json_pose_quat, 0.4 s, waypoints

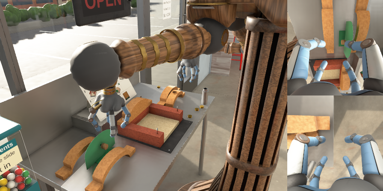R 447 -612 115, 0 0 -100, -69 -72 0, 91, tips 0 -55 178, 56 0 179, 0 55 179, -55 0 178. L 467 356 214, 7 -1 -100, 70 71 5, 92, tips 0 56 179, 56 0 179, 0 -56 179, -56 0 179. Base. Camera -125 1025 787, 47 -77 -43, -86 -50 -4
{"right": {"position": [0.447, -0.612, 0.115], "rotation": [0.002, -0.928, 0.373, 0.000], "gripper": 0.091, "thumb": [0.000, -0.055, 0.178], "index": [0.056, 0.000, 0.179], "middle": [0.000, 0.055, 0.179], "ring": [-0.055, 0.000, 0.178]}, "left": {"position": [0.467, 0.356, 0.214], "rotation": [0.036, 0.378, 0.925, 0.010], "gripper": 0.092, "thumb": [0.000, 0.056, 0.179], "index": [0.056, 0.000, 0.179], "middle": [0.000, -0.056, 0.179], "ring": [-0.056, 0.000, 0.179]}, "base": [0.000, 0.000, 0.000]}

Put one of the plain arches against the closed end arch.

{"right": {"position": [0.446, -0.611, 0.115], "index": [0.055, 0.001, 0.179], "middle": [0.001, 0.055, 0.179], "ring": [-0.055, -0.001, 0.178]}, "left": {"position": [0.443, 0.404, 0.158], "rotation": [0.037, 0.374, 0.927, 0.015], "gripper": 0.091}}
